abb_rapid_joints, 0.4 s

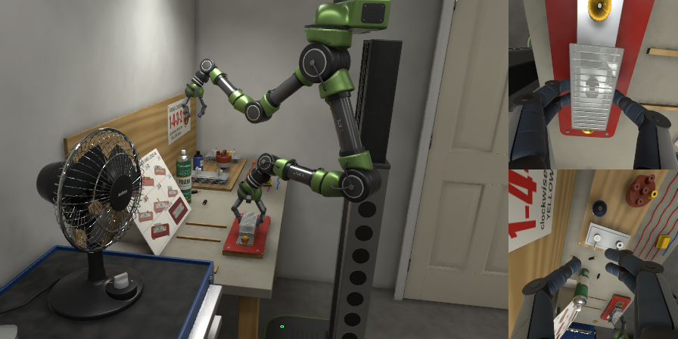R joints 27 42 84 30 -97 143, 662 -450 351, 0 1 -100, -92 -38 0, 34, tips 0 -26 145, 12 25 147, -12 25 146. L joints -34 -31 124 -24 -60 -141, 303 117 68, 0 -1 -100, 100 -1 0, 49, tips 0 31 144, 12 -34 145, -12 -34 145. Torso joints 750. Base. Camera 139 1495 700, 10 -95 -30, -99 -12 4
T_ROB_R: MoveAbsJ [26.6,42.4,84.2,29.9,-97.1,142.8], vmax, fine, tool0;
T_ROB_R: g_MoveTo 34.4;
T_ROB_R: Set_thumb [0.0,-26.5,145.4];
T_ROB_R: Set_index [11.5,25.0,146.6];
T_ROB_R: Set_middle [-11.5,25.1,146.1];
T_ROB_L: MoveAbsJ [-33.7,-30.9,123.9,-23.7,-60.2,-140.7], vmax, fine, tool0;
T_ROB_L: g_MoveTo 48.6;
T_ROB_L: Set_thumb [0.0,31.5,143.7];
T_ROB_L: Set_index [11.5,-34.2,145.3];
T_ROB_L: Set_middle [-11.5,-34.2,145.3];
Set_torso [750.0];
Set_base [0.0,0.0,0.0];

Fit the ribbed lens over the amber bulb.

T_ROB_R: MoveAbsJ [26.6,42.6,83.9,29.9,-97.1,142.8], vmax, fine, tool0;
T_ROB_R: g_MoveTo 34.6;
T_ROB_R: Set_thumb [0.0,-26.6,145.4];
T_ROB_R: Set_index [11.5,25.5,146.6];
T_ROB_R: Set_middle [-11.5,25.2,146.0];
T_ROB_L: MoveAbsJ [-34.4,-31.2,123.0,-24.6,-59.3,-139.2], vmax, fine, tool0;
T_ROB_L: g_MoveTo 34.2;
T_ROB_L: Set_thumb [0.0,-11.3,122.6];
T_ROB_L: Set_index [11.5,2.9,133.5];
T_ROB_L: Set_middle [-11.5,2.9,133.5];
Set_torso [748.7];
Set_base [0.1,0.0,0.0];
